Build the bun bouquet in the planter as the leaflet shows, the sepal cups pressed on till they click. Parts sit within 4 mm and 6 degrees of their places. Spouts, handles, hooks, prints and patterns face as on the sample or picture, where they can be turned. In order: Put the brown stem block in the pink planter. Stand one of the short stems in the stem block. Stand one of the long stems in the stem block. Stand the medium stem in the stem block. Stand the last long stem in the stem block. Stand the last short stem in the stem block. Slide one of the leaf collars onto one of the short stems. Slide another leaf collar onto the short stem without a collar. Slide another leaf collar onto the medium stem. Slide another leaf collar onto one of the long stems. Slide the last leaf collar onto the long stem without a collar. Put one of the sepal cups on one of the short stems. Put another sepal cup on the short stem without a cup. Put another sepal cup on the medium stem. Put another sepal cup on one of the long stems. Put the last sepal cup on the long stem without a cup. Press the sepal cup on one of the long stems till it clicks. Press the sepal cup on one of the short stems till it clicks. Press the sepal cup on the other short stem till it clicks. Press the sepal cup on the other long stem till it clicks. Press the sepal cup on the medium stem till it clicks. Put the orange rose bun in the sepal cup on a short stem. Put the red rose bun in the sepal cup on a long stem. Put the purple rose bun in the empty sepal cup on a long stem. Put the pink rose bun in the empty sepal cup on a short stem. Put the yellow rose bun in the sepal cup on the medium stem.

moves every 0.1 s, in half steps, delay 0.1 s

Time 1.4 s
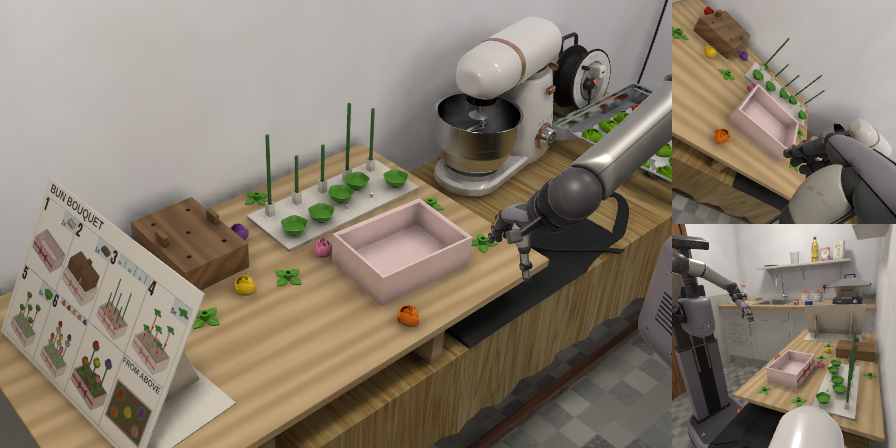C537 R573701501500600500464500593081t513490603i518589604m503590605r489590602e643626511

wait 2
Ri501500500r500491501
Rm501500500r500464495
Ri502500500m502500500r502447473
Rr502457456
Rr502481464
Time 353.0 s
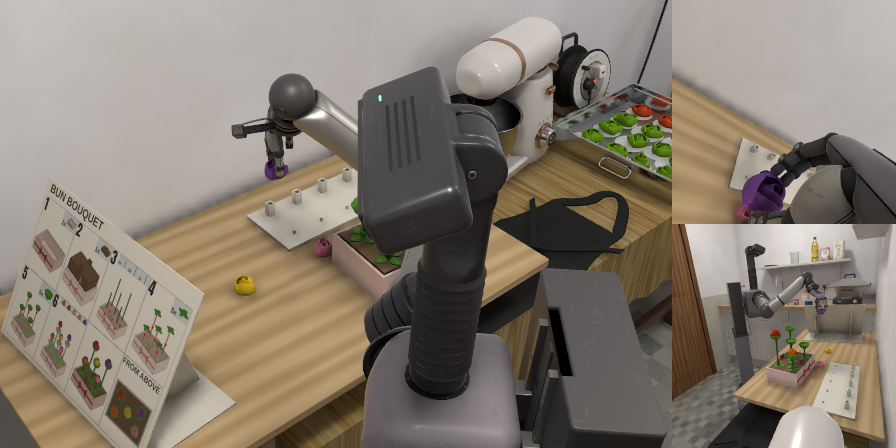C537 R486694554500600500484500599034t513512605i520559605m505558605r491535550e549692510

B512517433
B510515441
B508512452
B506509465
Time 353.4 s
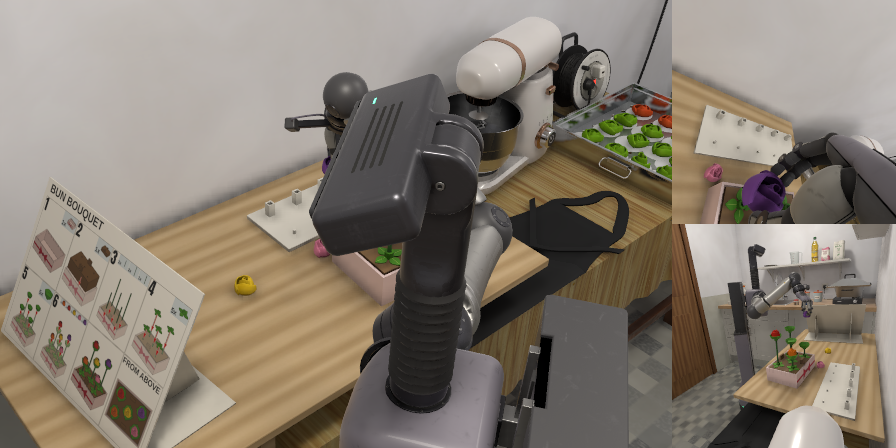C537 R508694556500600500502500600034t513512605i520559605m505558605r491535550e563692502

B503505480
B502502491
B504503488
B508506474
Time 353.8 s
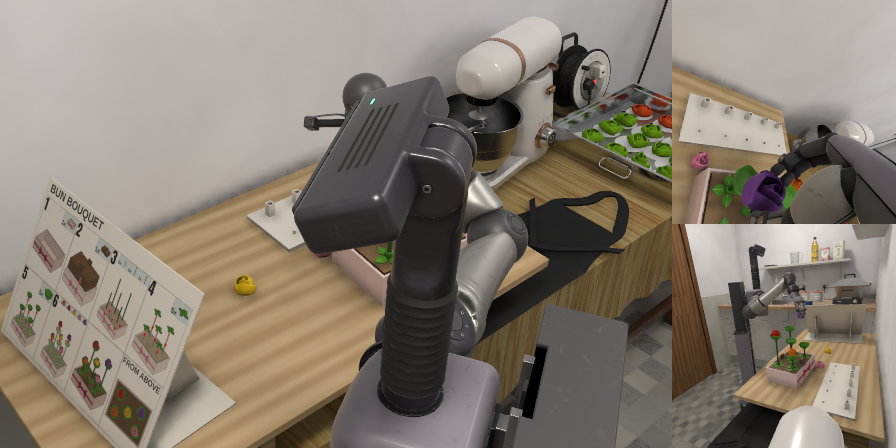C537 R515694556500600500507500600034t513512605i520559605m505558605r491535550e566692499

B512510459
B517512446
B520514436
B522515429
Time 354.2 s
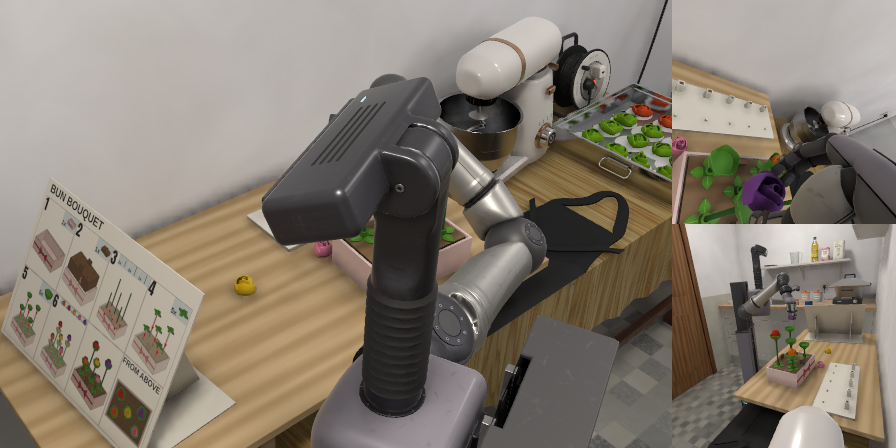C537 R531694555500600500521500598034t513512605i520559605m505558605r491535550e574692491

B523516426
B523516426
B522516429
B519514435
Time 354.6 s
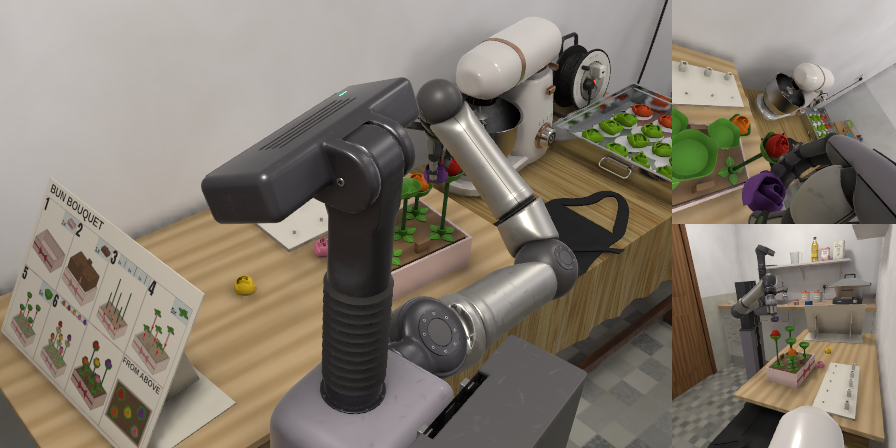C537 R554694550500600500542500591034t513512605i520559605m505558605r491535550e582692478

B516512445
B513509457
B509507471
B504503486
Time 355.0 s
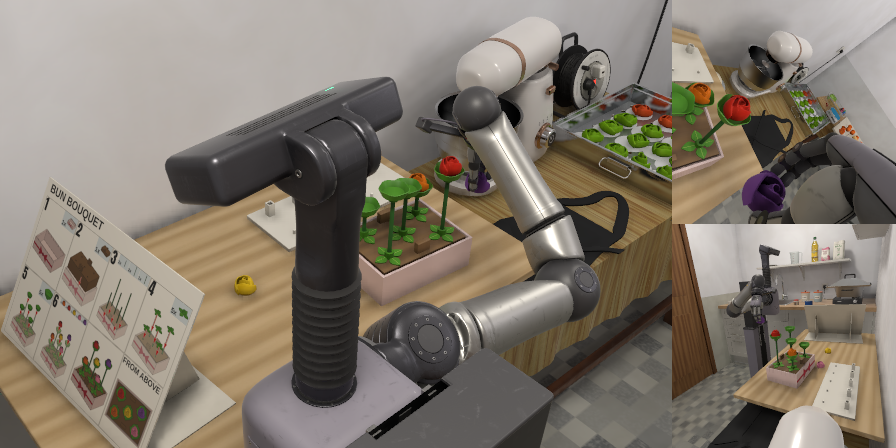C537 R568694544500600499554500584034t513512605i520559605m505558605r491535550e586692469

hold
hold
hold
hold
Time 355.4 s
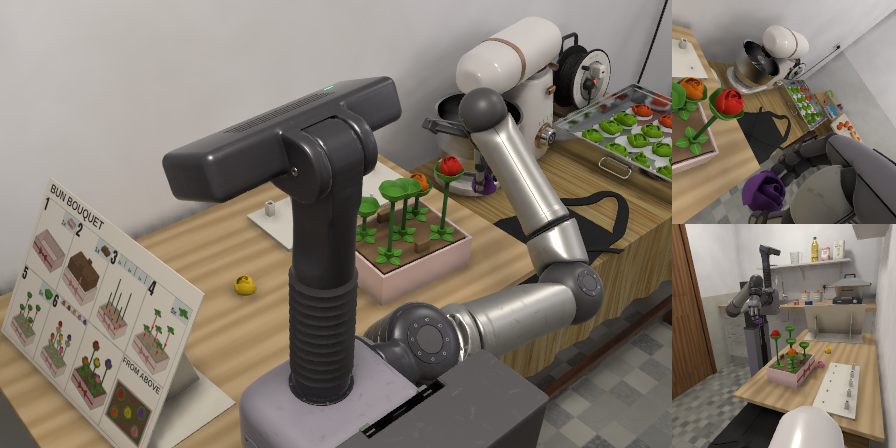C537 R569694544500600499554500584034t513512605i520559605m505558605r491535550e586692469

R486498503500498500500
R472500509500496500500
R445504517500490500500
R419506526500486500500
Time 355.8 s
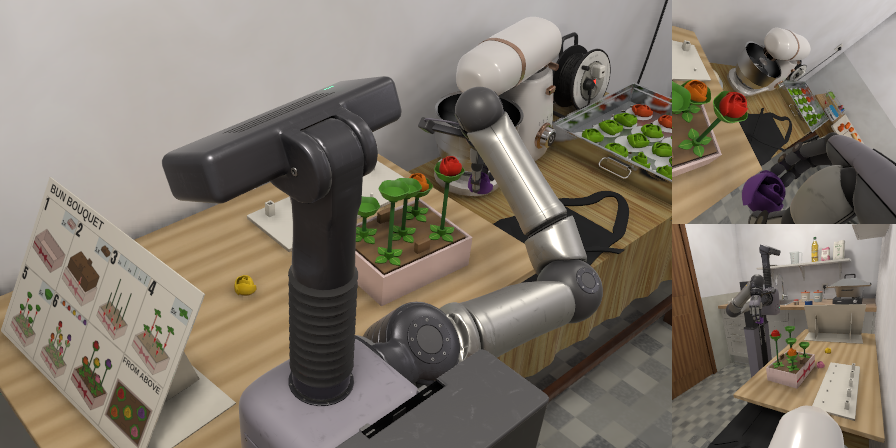C537 R565694545500600499552500585034t513512605i520559605m505558605r491535550e586691470

R396508533500482500500
R384508539502482500500
R384508541502482500500
R390508537502482500500
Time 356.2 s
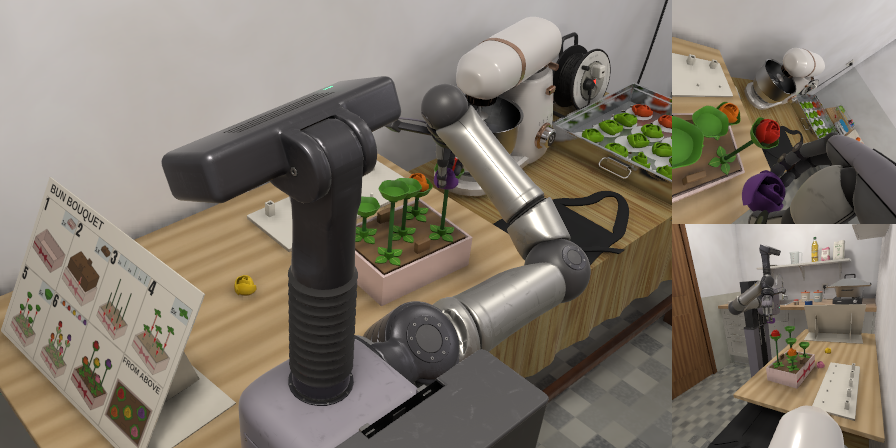C537 R548696551500600500544500590034t513512605i520559605m505558605r491535550e581685477

R412506530500484500500
R435504519500488500500
R461502510
hold
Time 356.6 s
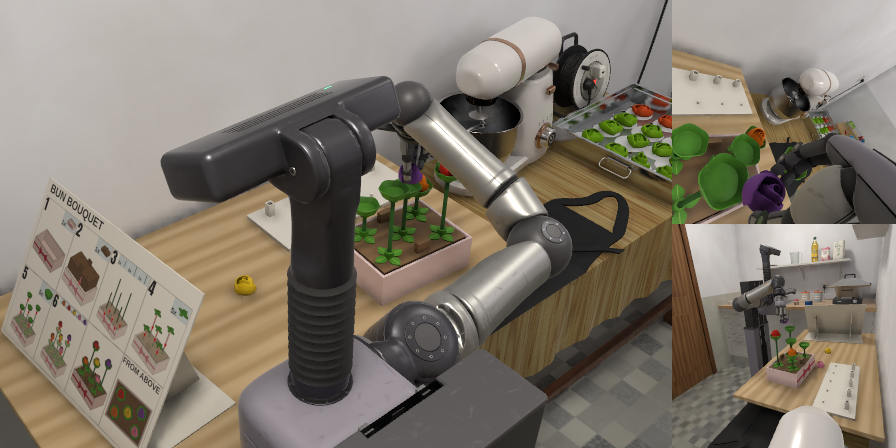C537 R537697556501600500537500593034t513512605i520559605m505558605r491535550e576681482

hold
hold
hold
R488500505
R477504511502500502500
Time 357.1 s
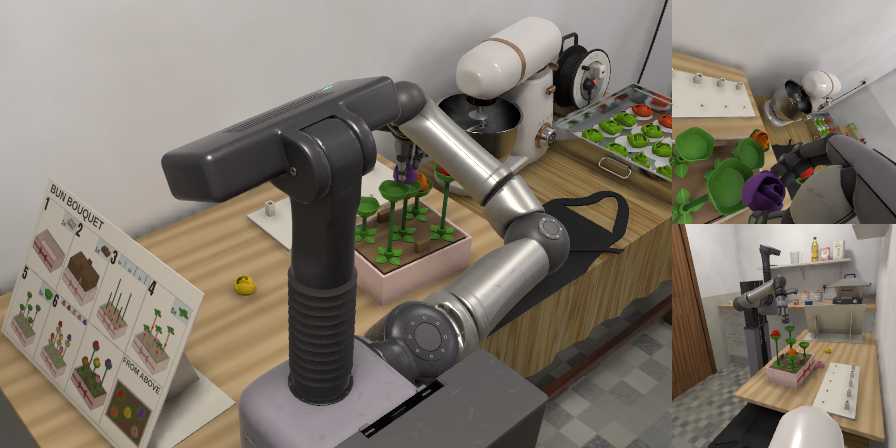C537 R536697556500600500537500593034t513512605i520559605m505558605r491535550e576681483

R473516513
R478526509
R486526503
R492520502
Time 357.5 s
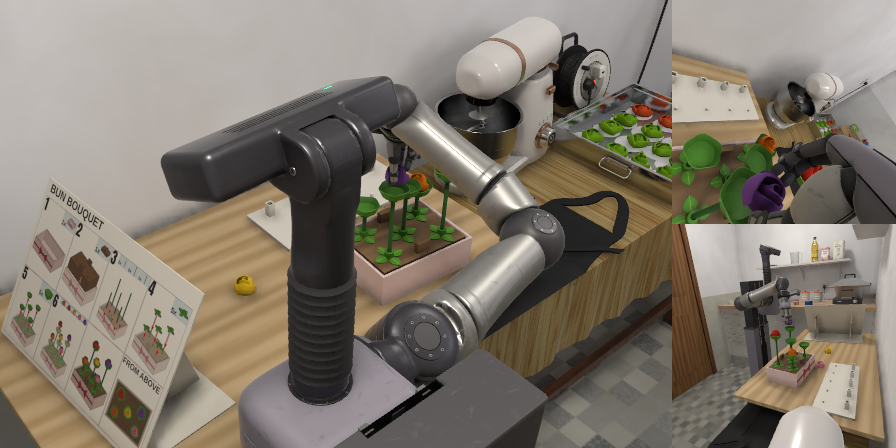C537 R532700558499600501537500593034t513512605i520559605m505558605r491535550e574680484

R496514500
R498512498
R500512498
R500516498
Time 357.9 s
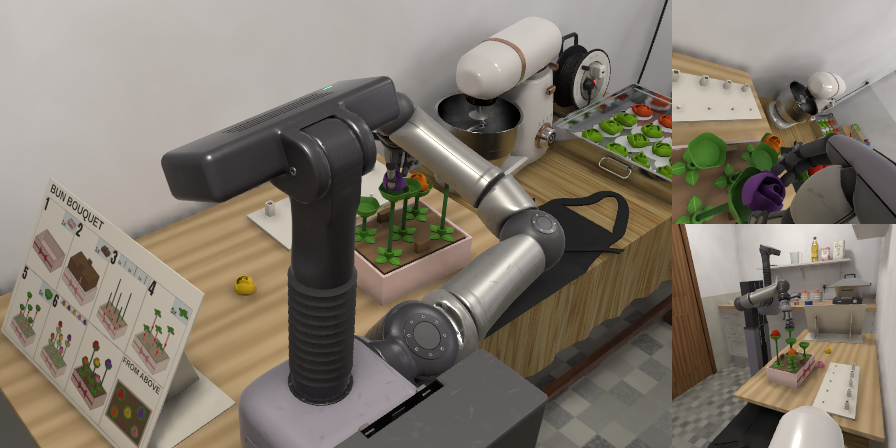C537 R532703558499600501537500593034t513512605i520559605m505558605r491535550e574681484

R500514498
R498512498
R498508494
R496504490
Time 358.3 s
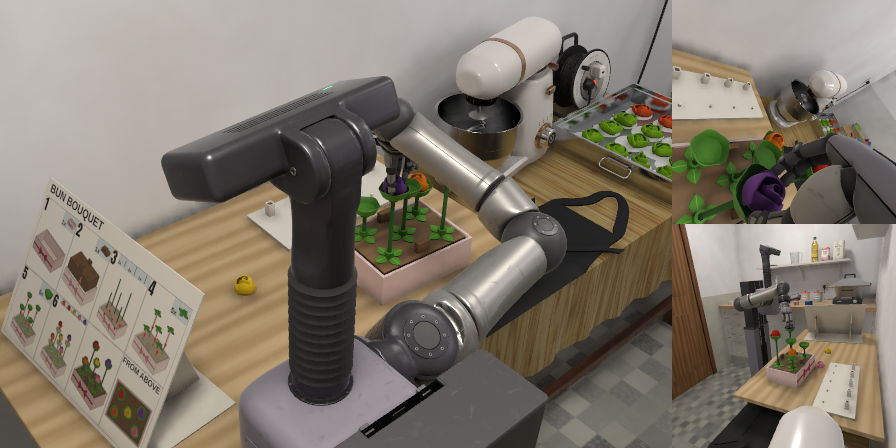C537 R532705558499600501537500593034t513512605i520559605m505558605r491535550e575682483

R499500486
R499498486
R498498490
hold
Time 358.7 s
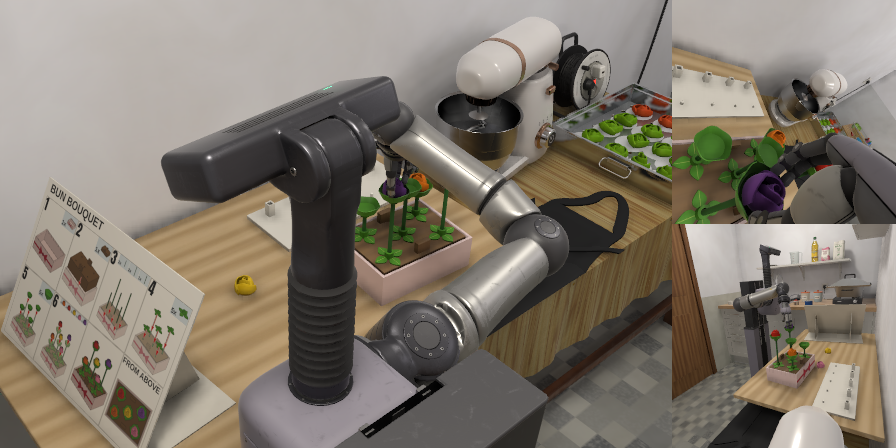C537 R532705556499600501537500593034t513512605i520559605m505558605r491535550e576682482

hold
hold
R498498496
hold
R498498496
hold
hold
R498498496
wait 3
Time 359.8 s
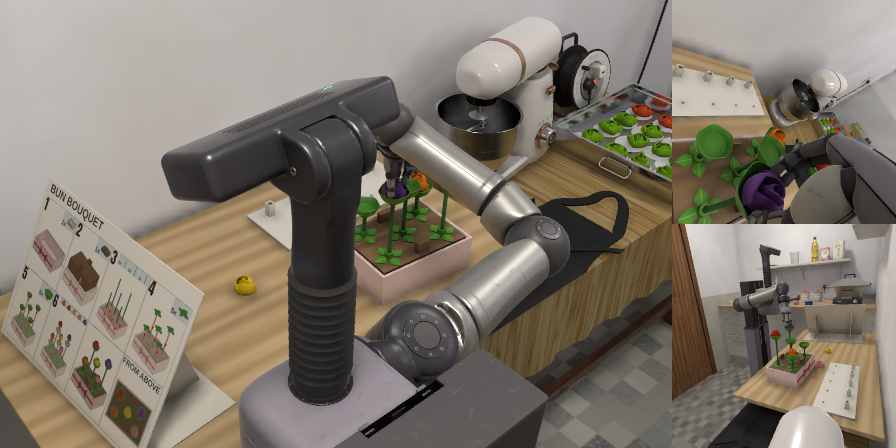C537 R532705555499600501537500593034t513512605i520559605m505558605r491535550e576682482

Rt500504500m500498500
Rt500501500i500499500m500499500
Rt500499500i500501500m500501500
Rt500498500i500502500m500502500
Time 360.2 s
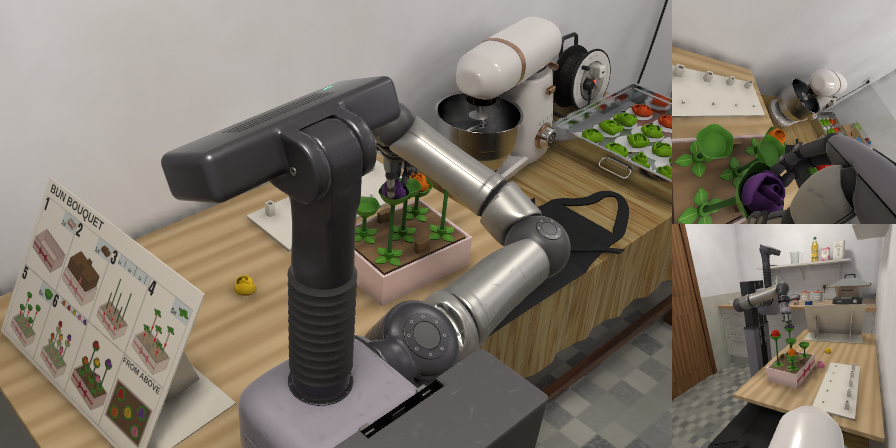C537 R531705555499600501537500593036t513511605i520559606m505559605r491535550e576682482

Rt500497500i500504500m500504500
Rt500496500i500505500m500505500
Rt500490500i500514500m500515500r500499503
Rt500489500i500516500m500516500r500499504
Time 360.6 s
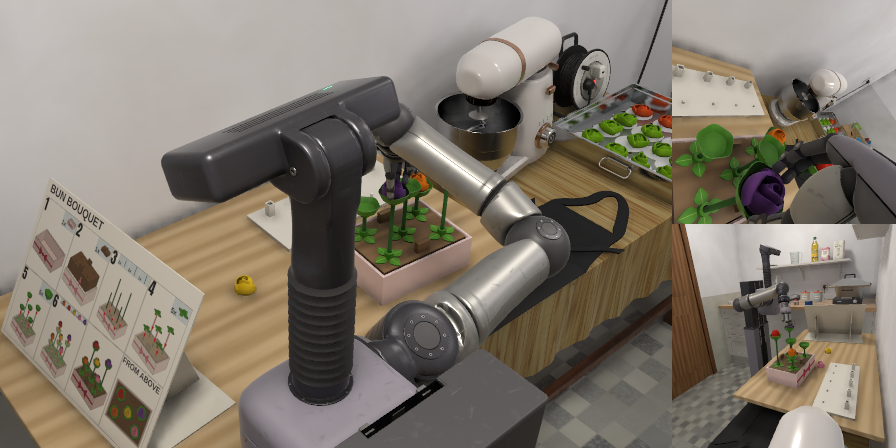C537 R531705555499600501537500593048t513506605i520566606m505566606r491535550e576682482

Rt500494500r500499504
Rr500500503
hold
hold
hold
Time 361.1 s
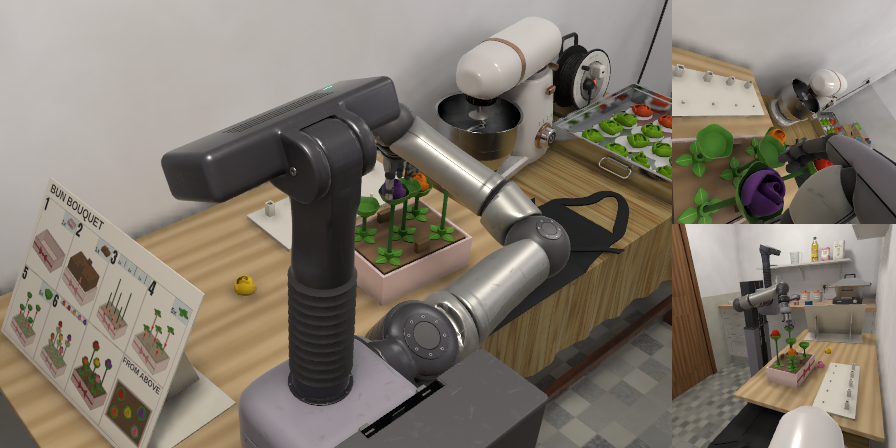C537 R531705555499600501537500593066t513500605i520579606m505578605r491534555e576682482

R498496498
R498492498
R498478498
R498464498
R498452498
R498450498
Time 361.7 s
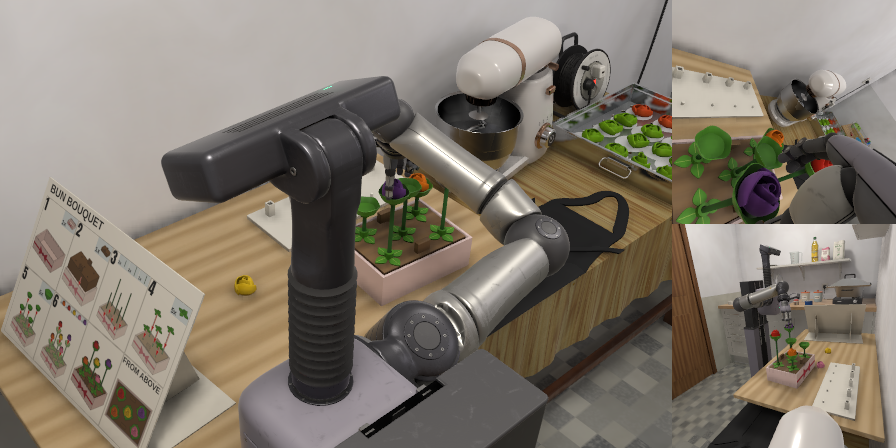C537 R531702555499600501537500593066t513500605i520579606m505578605r491534555e575681483

R498462498
hold
hold
hold
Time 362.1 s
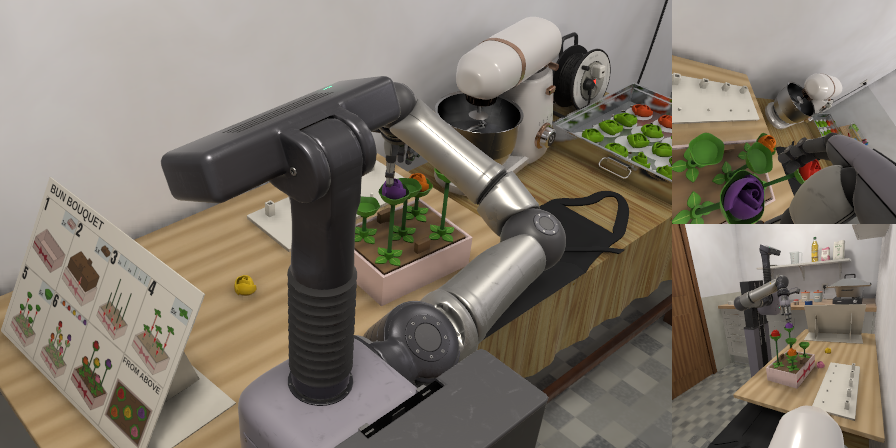C537 R531697555499600501537500593066t513500605i520579606m505578605r491534555e574680484

hold
hold
hold
R500498500
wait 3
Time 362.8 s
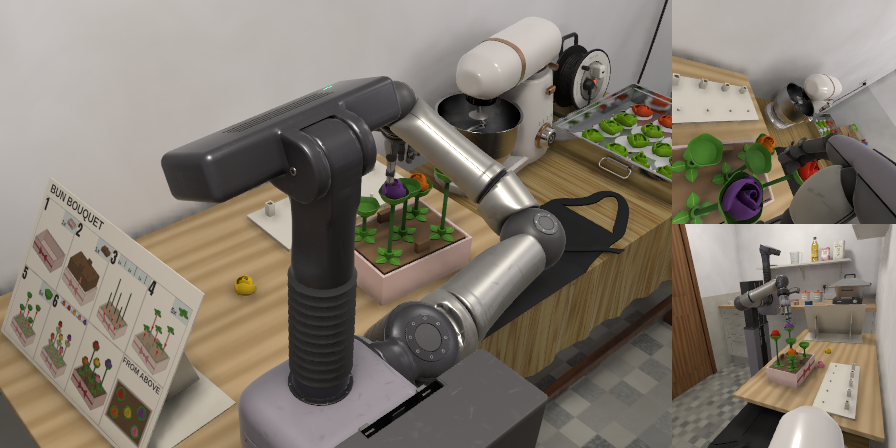C537 R532696555499600501537500593066t513500605i520579606m505578605r491534555e574680484

hold
R490492506
R477490515
R450498536
R425516555
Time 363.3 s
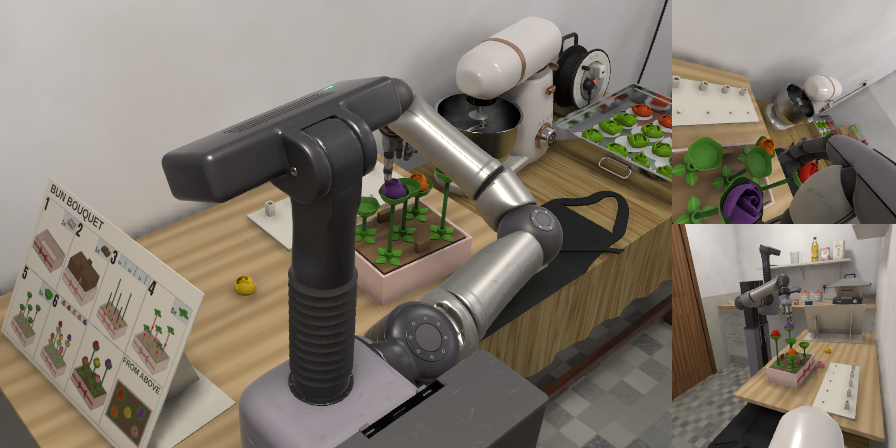C537 R529696557499600501537500593066t513500605i520579606m505578605r491534555e572678486

R409540568500498500500
R404562574500498500500
R409584570
R415598562e416504540
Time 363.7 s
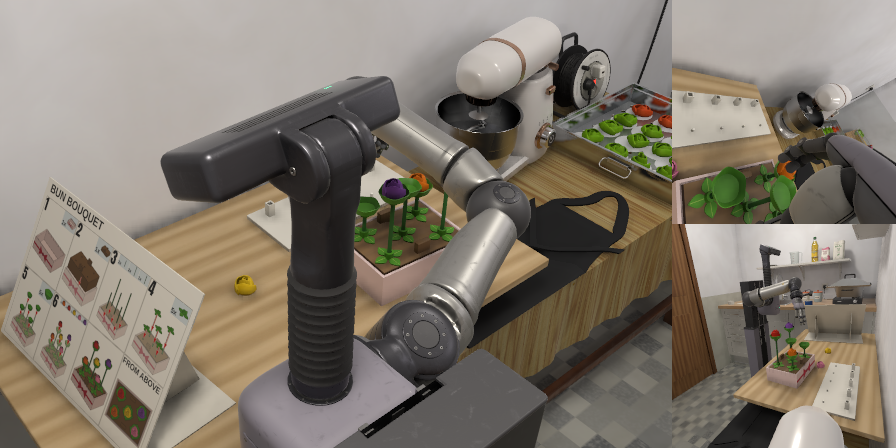C537 R515704569500600500536500593066t513500605i520579606m505578605r491534555e559673493

R425612555e422518534
R436622547500498500500e426532531
R448632538
R459636528
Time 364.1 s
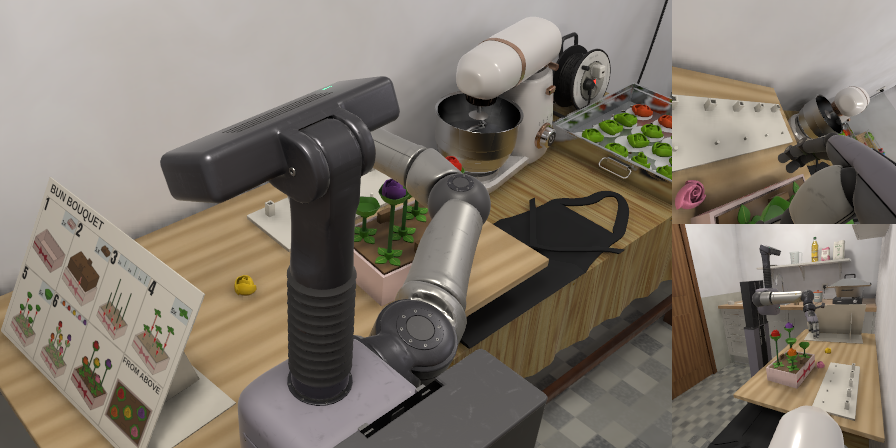C537 R504722577500600499536501593066t513500605i520579606m505578605r491534555e547677499

R471638521
R479632513
R488610507
R494582502
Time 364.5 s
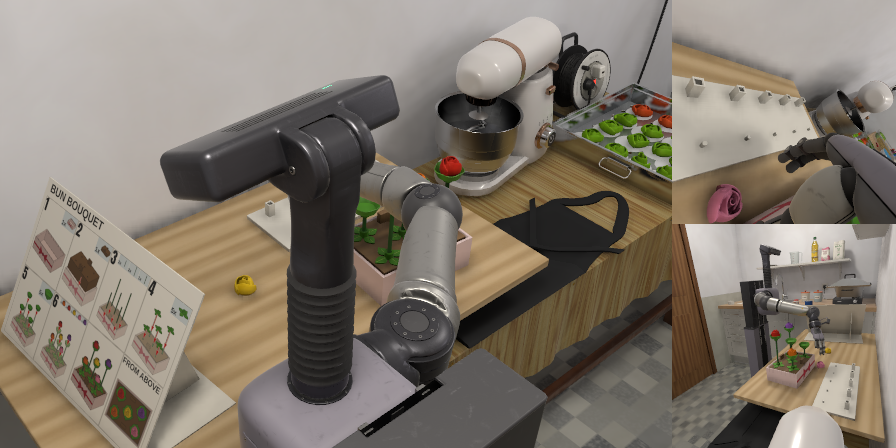C537 R500744580500600499536501593066t513500605i520579606m505578605r491534555e539684501

R498548498
hold
hold
hold
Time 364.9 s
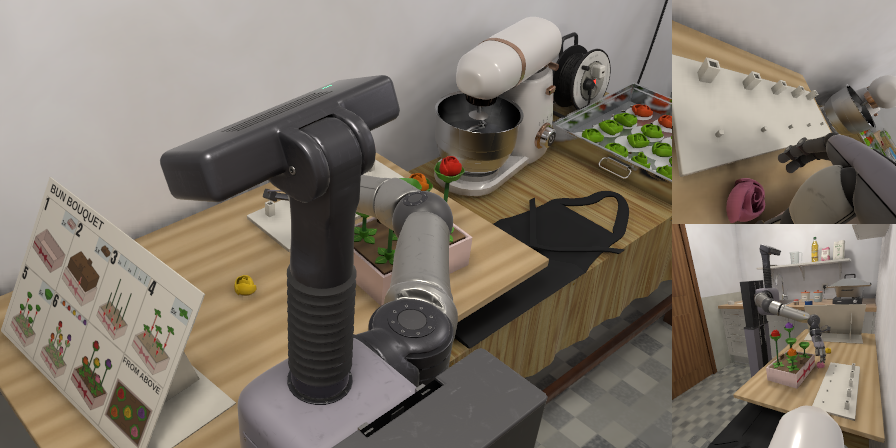C537 R499750580500600500536500593066t513500605i520579606m505578605r491534555e537686501

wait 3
R500496498
hold
hold
R498506498t500503500i500496500m500495500
R496518496500498500500
R494532496t500503500i500496500m500495500
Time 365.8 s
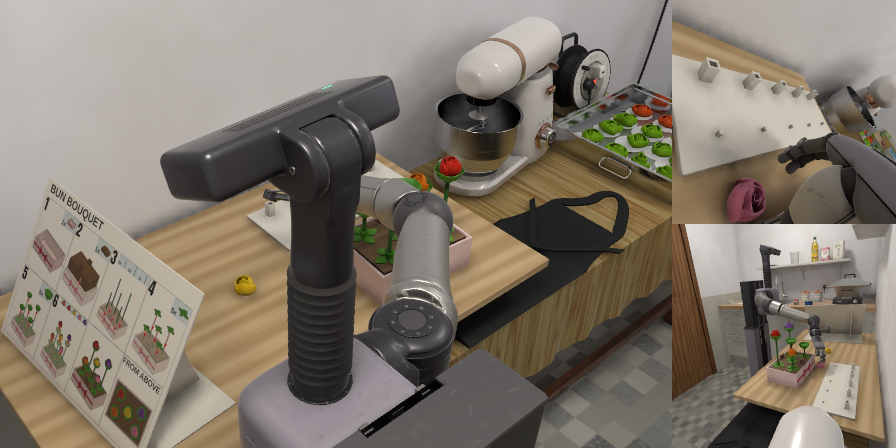C537 R499751580500600500535500593061t513502605i520576606m505574605r491534555e537686501

R494540496t500503500i500496500m500495500e490524500
R496538498i500496500m500495500
R498530498t500503500i500496500m500495500
R500518498502500498500t500503500i500496500m500495500
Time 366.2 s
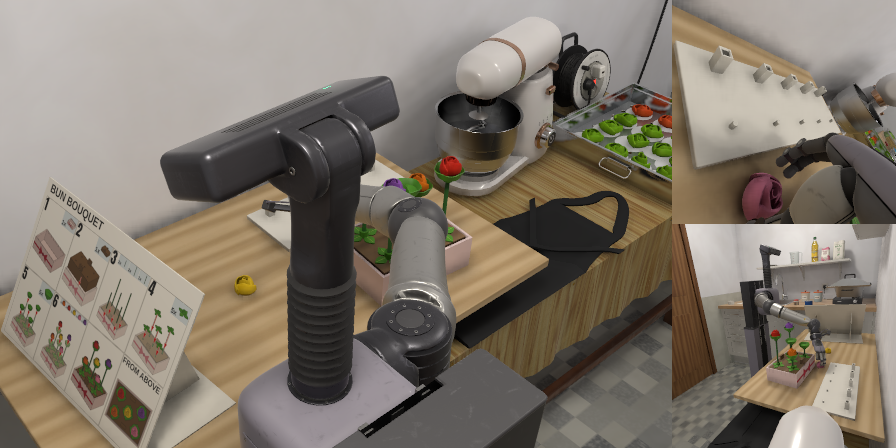C537 R498757580500600499535501594053t513505605i520571606m505569606r491534555e535689501

Ri500496500m500495500
Rt500503500i500496500m500495500
Rt500503500i500495500m500494500
Rt500503500i500495500m500495500
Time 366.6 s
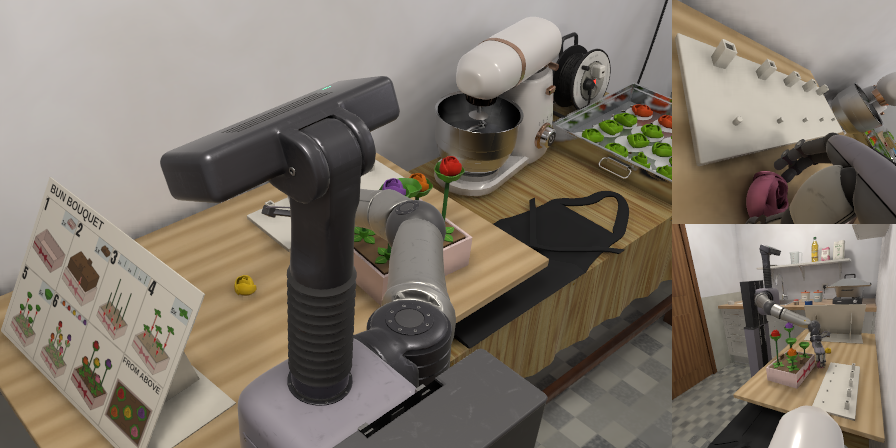C537 R499759580500600500535500594044t513508605i520566606m505563606r491534555e535690501

Rt500503500i500494500m500494500
Rt500499500i500494500m501500500
Ri500494500
Ri500499499m500498499
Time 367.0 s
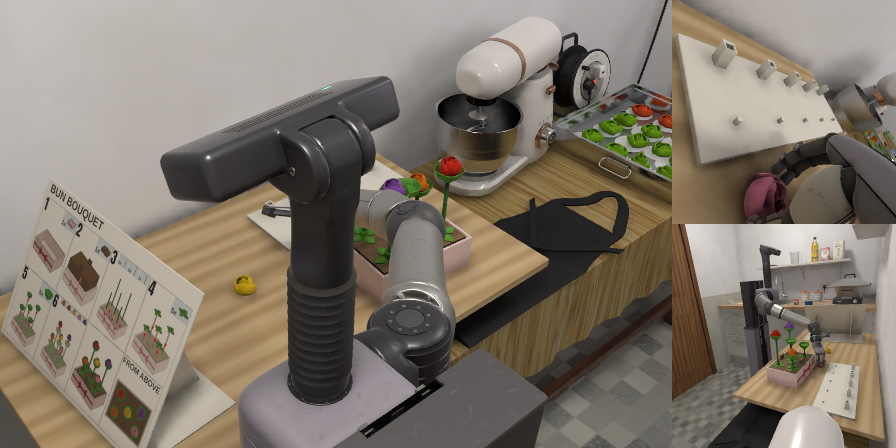C537 R499759580500600500535500594041t513507605i520560606m506561606r491534555e535690501

Rt500506499i500498499m500495498
Rm500496499r500500498
R500498498i500499500
Rt500505500i500498500r500500498
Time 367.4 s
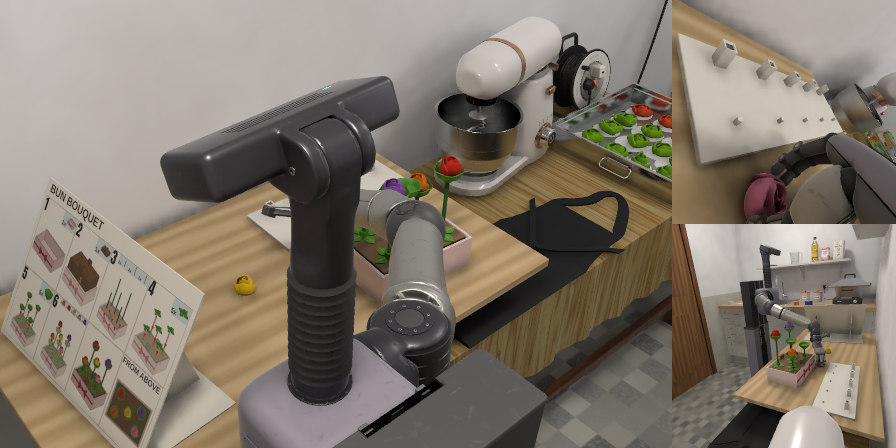C537 R499759580500600500535500594039t513508604i520560605m506559605r491534554e535690501

Rr500500498
Rt500506500i499496500m500495499
Rr500501498
Rt500507500
hold
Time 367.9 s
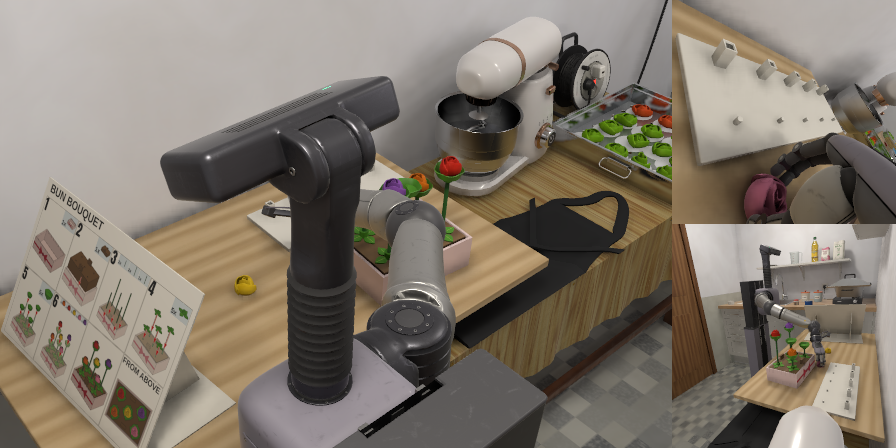C537 R499759580500600500535500594037t513509604i520558606m506558605r491535551e535690501

R500490498i500498499r500500499
R500476498
R500448498
R502416498500502500500
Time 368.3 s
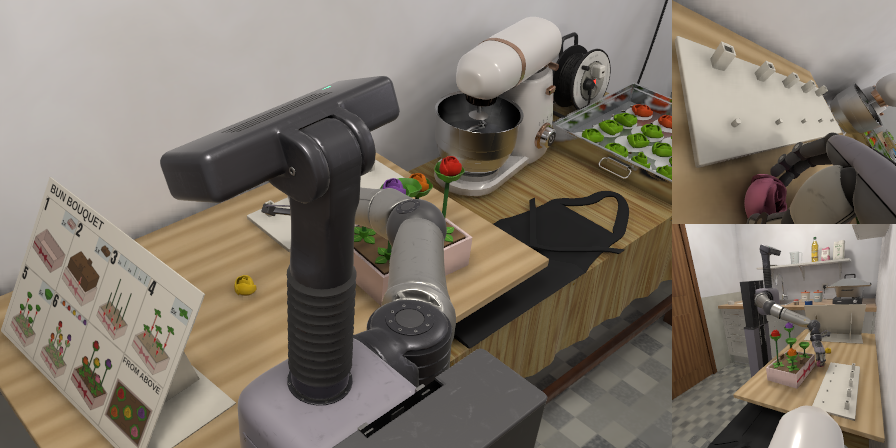C537 R499756580500600500535500594036t513510605i520558605m506558605r491535550e536689501

R508388496500504500500
R512368497500506500500
R522360495500508500500e534458494
R532358494500508500500e537456490
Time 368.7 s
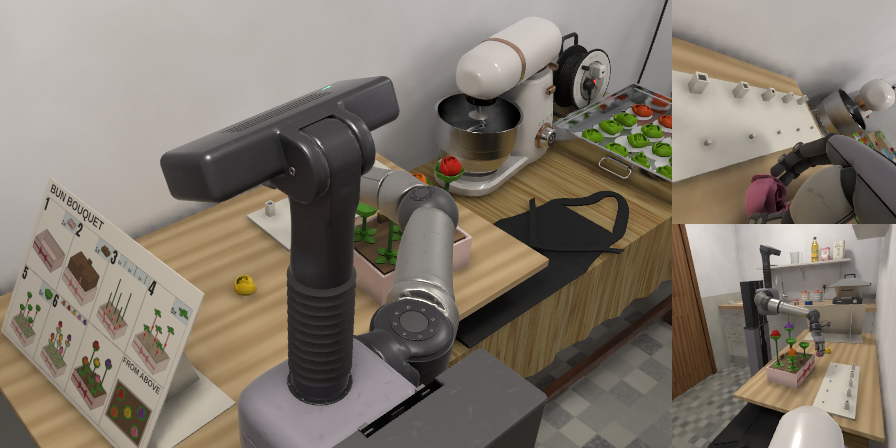C537 R500737580500600500537500593035t513510605i520558605m506557605r491535550e540681501

R551364490500508500500e547462486
R569376487500506500500e555464483
R585402484500506500500e565480479
R595438484500506500500
